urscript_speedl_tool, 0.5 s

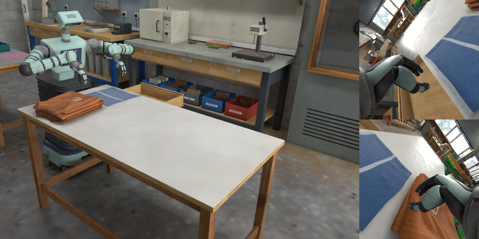R -647 649 2059, 5 100 -4, 78 -6 -63, 30, tips 13 18 105, 18 61 105, 3 60 105. L -430 649 2325, 5 100 -4, -77 7 63, 30, tips 13 -18 104, 18 -60 106, 4 -60 105. Base. Camera 1575, 1 40 92, 100 -3 0

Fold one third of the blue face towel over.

speedl(in_tool([0.090, -0.085, 0.073, 0.02, 0.00, 0.00]), a=5) # right
rq_move(162) # right
set_thumb([0.000, 0.002, 0.000]) # right
set_index([0.000, 0.000, 0.000]) # right
set_middle([0.000, 0.000, 0.000]) # right
speedl(in_tool([0.063, 0.083, 0.073, -0.03, 0.00, 0.00]), a=5) # left
rq_move(164) # left
set_thumb([0.000, 0.000, 0.000]) # left
set_index([0.000, 0.000, 0.000]) # left
set_middle([0.000, 0.000, 0.000]) # left
set_base([0.000, 0.000, 0.000])
